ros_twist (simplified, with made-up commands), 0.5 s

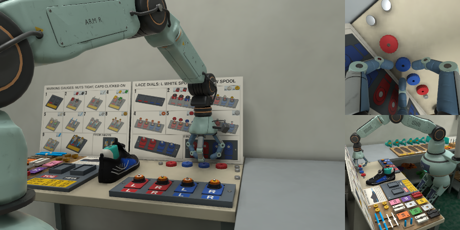R 610 -160 23, 0 0 -100, -50 86 0, 43, tips 0 -29 133, 25 15 132, -26 15 133. Base. Camera -264 -337 265, 95 31 -10, 30 -95 -4

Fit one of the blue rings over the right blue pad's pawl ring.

twist: {linear: {x: -0.002, y: 0.001, z: -0.038}, angular: {x: 0.00, y: 0.00, z: 0.00}}
gripper: {position: 0.043}
thumb: {thumb_x: 0.000, thumb_y: 0.000, thumb_z: 0.000}
index: {index_x: 0.000, index_y: 0.000, index_z: 0.000}
middle: {middle_x: 0.000, middle_y: 0.000, middle_z: 0.000}
cmd_vel: {linear: {x: 0.000, y: 0.000}, angular: {z: 0.000}}
